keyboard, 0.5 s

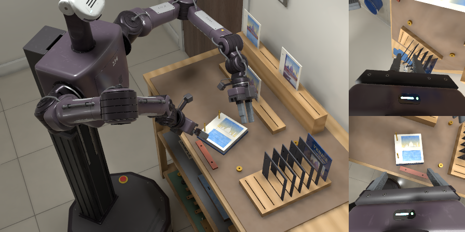R -10 1345 1138, 44 83 35, 72 -9 -68, 110. L 189 1314 1144, 15 62 -77, 70 48 53, 30. Base. Camera 1498, -4 74 67, 100 6 0

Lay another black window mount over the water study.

L> d32 r16 s90 i9 e8 l16
